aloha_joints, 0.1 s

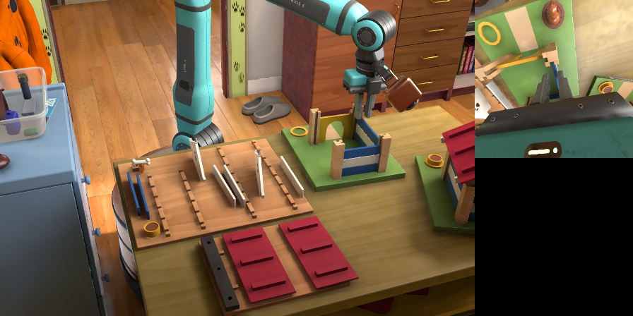R joints -27 -3 105 0 78 41, 563 251 119, 0 0 -100, 25 97 0, 17. Camera 1525 -630 839, -73 39 -56, 47 88 -1
[-0.463, -0.053, 1.835, 0.001, 1.358, 0.715, 0.15]

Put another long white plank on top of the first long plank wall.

[-0.403, -0.072, 1.812, 0.001, 1.401, 0.650, 0.15]
